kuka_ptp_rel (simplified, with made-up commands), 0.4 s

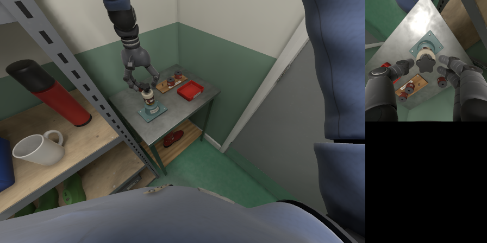R joints 118 -2 -99 102 -74 26 100, 580 253 1018, 0 0 -100, -10 100 0, 57, tips 0 -41 177, 15 39 178, -15 39 178. Torso joints 592. Base. Camera 128 9 1397, 57 8 -82, 13 -99 0

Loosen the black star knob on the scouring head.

PTP_REL {A1 0.27, A2 -0.23, A3 -0.16, A4 0.05, A5 0.03, A6 0.18, A7 37.77}
GRIP(57.5)
